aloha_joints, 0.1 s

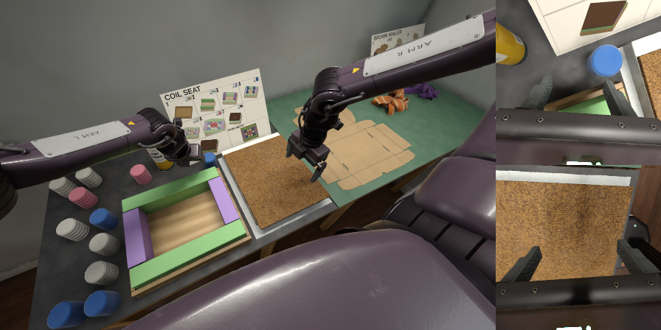R joints -31 128 6 122 -49 13 42, 384 -351 174, 0 0 -100, -99 -13 0, 110. L joints 91 7 -115 71 -49 -5 -48, 611 -35 114, 35 -18 -92, -41 -91 2, 74. Torso joints 807. Base. Head -25 54. Camera 123 -34 688, 53 -25 -81, -43 -90 0
[1.597, 0.119, -2.011, 1.235, -0.848, -0.094, -0.836, 0.67, -0.532, 2.229, 0.109, 2.126, -0.849, 0.224, 0.730, 1.00, 0.807, 0.000, 0.000, 0.000, -0.442, 0.936]

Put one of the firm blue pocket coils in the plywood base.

[1.567, 0.010, -2.016, 1.117, -0.787, -0.105, -0.892, 0.67, -0.533, 2.229, 0.110, 2.126, -0.849, 0.224, 0.731, 1.00, 0.807, 0.000, 0.000, 0.000, -0.442, 0.936]
